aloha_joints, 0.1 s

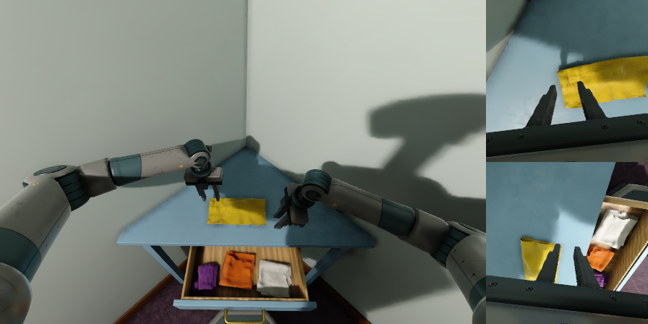R joints 37 40 -64 116 -126 79 -25, 474 -129 878, 6 27 -96, -100 2 -5, 29. L joints 59 30 -83 94 -116 79 -118, 579 129 870, 0 -6 -100, -2 -100 6, 44. Torso joints 873. Base. Head 0 49. Camera 134 0 1596, 66 0 -75, 0 -100 0
[1.022, 0.530, -1.453, 1.636, -2.031, 1.384, -2.055, 0.35, 0.640, 0.700, -1.115, 2.026, -2.206, 1.385, -0.434, 0.23, 0.873, 0.000, 0.000, 0.000, 0.000, 0.848]

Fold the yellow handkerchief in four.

[1.011, 0.530, -1.458, 1.633, -2.041, 1.374, -2.054, 0.35, 0.635, 0.714, -1.114, 2.037, -2.202, 1.380, -0.440, 0.23, 0.873, 0.000, 0.000, 0.000, -0.001, 0.848]
